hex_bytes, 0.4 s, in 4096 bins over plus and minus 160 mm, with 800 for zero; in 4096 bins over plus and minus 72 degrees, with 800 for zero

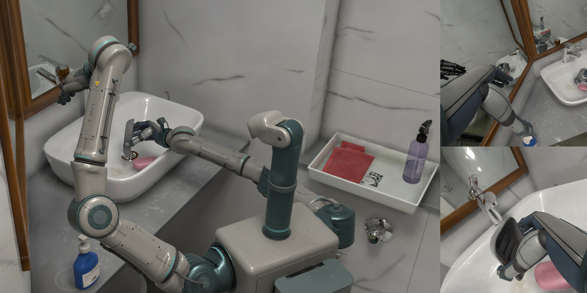R -252 1146 1818, -94 34 -2, -2 1 100, 81, tips 14 -3 122, 20 96 121, 4 88 123, -13 91 120, -28 88 105. L -283 766 1362, 7 96 28, 90 6 -43, 93, tips 15 10 122, 21 -103 119, 4 -105 123, -13 -106 119, -28 -102 98. Camera 1292, 3 54 84, 100 -5 0

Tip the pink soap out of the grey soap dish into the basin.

87177C7E08207DA7884B58008008008008008008008008008008008008007EB807800800800800800800000800800800800800800800800800800800800800800800
